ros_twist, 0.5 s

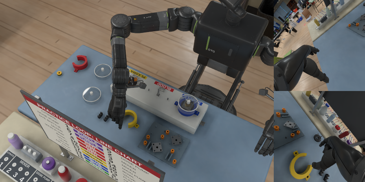R 624 -248 87, 0 0 -100, 92 40 0, 45, tips 15 6 124, 15 88 126, 7 43 74, -10 41 65, -22 39 59. L 439 327 179, 0 0 -100, -100 0 0, 96, tips 15 12 123, 21 -106 124, 4 -106 125, -13 -107 122, -28 -104 102. Base. Camera 1130 148 1200, -50 -31 -81, -53 85 0

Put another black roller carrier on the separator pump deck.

right_twist: {linear: {x: 0.200, y: 0.100, z: -0.051}, angular: {x: 0.01, y: -0.01, z: -0.36}}
right_gripper: {position: 0.045}
right_thumb: {thumb_x: 0.000, thumb_y: 0.000, thumb_z: 0.000}
right_index: {index_x: 0.000, index_y: 0.000, index_z: 0.000}
right_middle: {middle_x: 0.000, middle_y: 0.000, middle_z: 0.000}
right_ring: {ring_x: -0.001, ring_y: -0.002, ring_z: 0.000}
right_little: {little_x: 0.000, little_y: 0.000, little_z: 0.000}
left_twist: {linear: {x: 0.000, y: 0.002, z: -0.001}, angular: {x: 0.00, y: 0.00, z: 0.00}}
left_gripper: {position: 0.096}
left_thumb: {thumb_x: 0.000, thumb_y: 0.000, thumb_z: 0.000}
left_index: {index_x: 0.000, index_y: 0.000, index_z: 0.000}
left_middle: {middle_x: 0.000, middle_y: 0.000, middle_z: 0.000}
left_ring: {ring_x: 0.000, ring_y: 0.000, ring_z: 0.000}
left_little: {little_x: 0.000, little_y: 0.000, little_z: 0.000}
cmd_vel: {linear: {x: 0.000, y: 0.000}, angular: {z: 0.000}}
